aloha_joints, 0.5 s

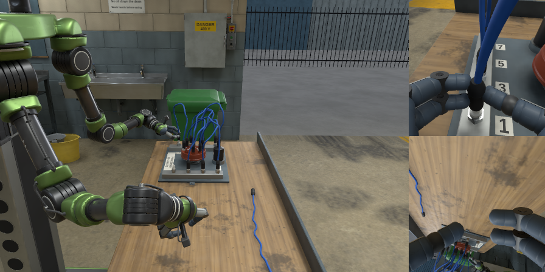R joints 36 27 88 -119 93 -28, 592 -390 207, 7 56 -82, -93 -27 -26, 26, tips 0 -22 129, 12 21 130, -12 21 131. L joints 63 11 82 69 -100 14, 496 580 98, 90 11 -42, 10 -99 -6, 10, tips 0 13 128, 12 -13 130, -12 -14 130. Torso joints 653. Base. Camera 648 -1086 750, 0 93 -36, 100 1 1
[1.100, 0.197, 1.432, 1.208, -1.745, 0.239, 0.08, 0.000, 0.013, 0.128, 0.012, -0.013, 0.130, -0.012, -0.014, 0.130, 0.633, 0.480, 1.537, -2.081, 1.618, -0.486, 0.20, 0.000, -0.022, 0.129, 0.012, 0.021, 0.130, -0.012, 0.021, 0.131, 0.653, 0.000, 0.000, 0.000]

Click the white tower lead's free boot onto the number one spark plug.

[1.094, 0.212, 1.316, 1.186, -1.704, 0.150, 0.00, 0.000, -0.004, 0.118, 0.012, 0.006, 0.116, -0.012, 0.006, 0.114, 0.629, 0.482, 1.533, -2.085, 1.615, -0.485, 0.21, 0.000, -0.022, 0.129, 0.012, 0.021, 0.130, -0.012, 0.021, 0.130, 0.653, 0.000, 0.000, 0.000]
